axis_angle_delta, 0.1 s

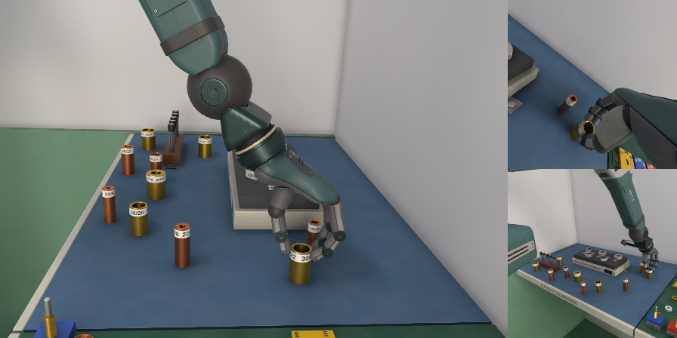R 606 -356 50, 0 0 -100, 83 -56 0, 23, tips 15 26 124, 24 64 125, 7 64 125. Camera 284 -807 356, 45 83 -34, 89 -46 5

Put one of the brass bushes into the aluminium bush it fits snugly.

position: 0.1 0.1 1.4; rotation: 0.59 -0.38 0.71 0.3; gripper: 0.8; thumb: 0.1 0.9 -0.2; index: 0.0 -0.3 -0.1; middle: 0.0 -0.4 -0.1
